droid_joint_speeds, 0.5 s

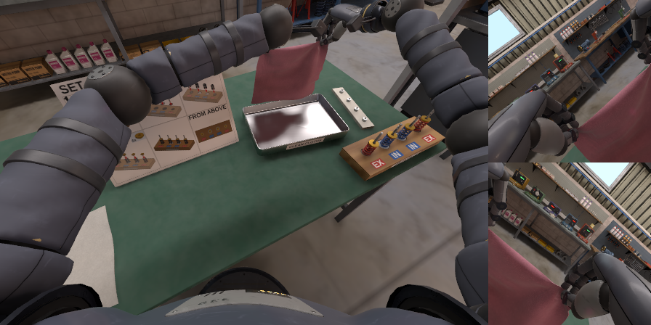R joints 79 35 -56 56 83 -44 -18, 796 -247 254, 41 21 -89, 79 41 46, 0, tips 17 43 122, 22 57 126, 4 52 124, -12 50 122, -28 52 109. L joints 88 0 -80 63 24 -72 72, 744 -60 254, 46 3 -89, -88 -6 -46, 0, tips 16 -42 123, 22 -56 126, 4 -53 124, -12 -49 122, -27 -51 110. Torso joints 693. Base. Head 0 55. Camera 123 0 544, 57 0 -82, 0 -100 0

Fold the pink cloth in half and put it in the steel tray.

[-0.09, 0.23, -0.01, 0.39, -0.08, -0.05, 0.23, 1.00, 0.000, 0.000, 0.000, 0.000, 0.000, 0.000, 0.000, 0.000, 0.000, 0.000, 0.000, 0.000, 0.000, 0.000, 0.000, 0.00, 0.05, -0.04, 0.27, 0.04, -0.21, 0.11, 1.00, 0.000, 0.000, 0.000, 0.000, 0.000, 0.000, 0.000, 0.000, 0.000, 0.000, 0.000, 0.000, 0.000, 0.000, 0.000, -0.011, 0.000, 0.000, 0.000, 0.00, 0.00]
